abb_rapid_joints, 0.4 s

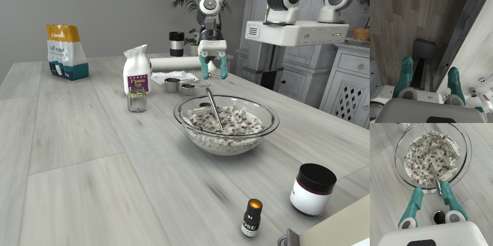R joints 94 51 26 92 37 24 -94, 302 -654 150, 60 -20 -77, -31 -95 0, 35. L joints 20 55 83 84 125 -88 -119, 462 -38 324, 0 0 -100, 0 -100 0, 72. Torso joints 809. Camera 819 -1018 319, -78 42 -46, 46 89 3
T_ROB_R: MoveAbsJ [93.8,51.0,25.9,92.0,37.3,24.2,-94.4], vmax, fine, tool0;
T_ROB_R: g_MoveTo 34.9;
T_ROB_L: MoveAbsJ [20.2,55.5,83.3,83.7,125.1,-88.1,-119.2], vmax, fine, tool0;
T_ROB_L: g_MoveTo 72.0;
Set_torso [809.1];

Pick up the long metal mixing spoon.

T_ROB_R: MoveAbsJ [90.3,56.8,24.1,84.6,35.0,26.6,-94.1], vmax, fine, tool0;
T_ROB_L: MoveAbsJ [20.1,55.5,83.2,83.6,125.1,-88.1,-119.2], vmax, fine, tool0;
